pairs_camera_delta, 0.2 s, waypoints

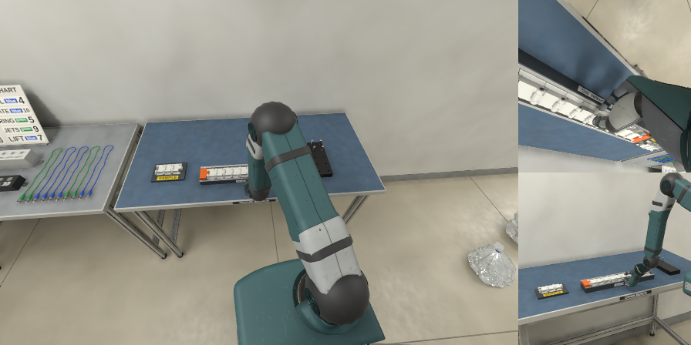R -45 21 990, -14 -64 76, -27 76 59, 7, tips 15 31 125, 15 63 126, 7 43 74. Base. Camera 1713, 0 -61 -79

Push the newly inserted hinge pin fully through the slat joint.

position x=-1 y=-4 z=+2 grip=-1 thumb thumb_x=+0 thumb_y=+0 thumb_z=+0 index index_x=+0 index_y=+0 index_z=+0 middle middle_x=+0 middle_y=+0 middle_z=+0
